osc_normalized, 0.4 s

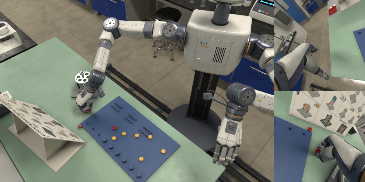R 492 -581 15, 0 0 -100, 76 -64 0, 4, tips 14 34 124, 15 62 125, 6 44 68, -10 40 60, -21 40 54. L 608 112 230, 0 0 -100, -100 0 0, 96, tips 15 12 123, 21 -106 124, 4 -106 125, -13 -107 122, -28 -104 102. Base. Camera 1084 14 1008, -61 -28 -74, -37 93 -6

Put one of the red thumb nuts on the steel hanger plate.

[0.004, -0.002, 0.107, 0.000, 0.000, 0.000, 1.00, 0.000, 0.000, 0.000, 0.000, 0.000, 0.000, 0.000, 0.000, -0.009, 0.000, 0.003, -0.008, -0.001, 0.004, -0.007, 0.000, 0.000, 0.000, 0.000, 0.000, 0.000, -1.00, 0.000, 0.000, 0.000, 0.000, 0.000, 0.000, 0.000, 0.000, 0.000, 0.000, 0.000, 0.000, 0.000, 0.000, 0.000, 0.000, 0.000, 0.000]
